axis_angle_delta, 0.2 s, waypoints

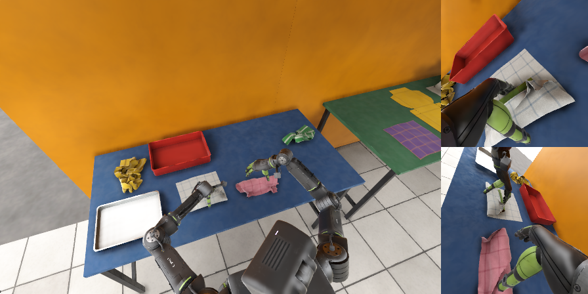R 545 -195 920, 0 1 -100, 56 83 1, 96, tips 15 -12 123, 21 106 124, 3 106 125, -13 107 121, -28 105 102. L 562 104 832, -16 0 -99, -99 -3 16, 96, tips 15 12 123, 21 -106 124, 4 -107 125, -13 -107 121, -28 -103 103. Base. Camera -25 188 1909, 64 -19 -74, -30 -95 -2

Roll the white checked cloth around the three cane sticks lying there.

right position: -0.1 0.1 0.0; rotation: -0.04 0.00 1.00 0.4; thumb: 0.0 0.0 0.0; index: 0.0 0.0 0.0; middle: 0.0 0.0 0.0; ring: 0.0 -0.1 0.0; little: 0.0 0.0 0.0
left position: -1.3 0.0 0.0; rotation: 0.06 -0.46 -0.89 0.9; thumb: 0.0 0.0 0.0; index: 0.0 0.0 0.0; middle: 0.0 0.0 0.0; ring: 0.0 0.1 0.0; little: 0.0 -0.2 0.0
base: 0.0 0.0 0.0
